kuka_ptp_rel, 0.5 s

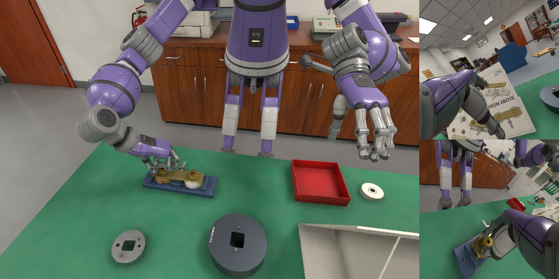R joints 79 27 -56 41 92 -94 -113, 523 -213 61, 0 0 -100, -49 87 0, 20, tips 15 29 124, 25 63 126, 7 65 124, -10 42 56. L joints 42 42 -27 128 3 -78 57, 531 218 228, 43 2 -90, -88 -22 -42, 96, tips 15 12 123, 21 -106 124, 4 -106 125, -13 -107 122. Torso joints 467. Base. Camera 912 40 534, -74 -20 -65, -22 97 -5

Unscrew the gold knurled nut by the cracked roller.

R: PTP_REL {A1 -11.78, A2 11.28, A3 7.58, A4 23.35, A5 -0.47, A6 18.67, A7 34.52}
R: GRIP(32.3)
R: SET_thumb({thumb_x -0.2, thumb_y -9.5, thumb_z 0.4})
R: SET_index({index_x -0.6, index_y 11.7, index_z -0.5})
R: SET_middle({middle_x 0.2, middle_y 9.1, middle_z 0.6})
R: SET_ring({ring_x 0.0, ring_y -1.0, ring_z 3.1})
L: PTP_REL {A1 -0.05, A2 0.05, A3 0.05, A4 0.02, A5 0.03, A6 0.05, A7 0.02}
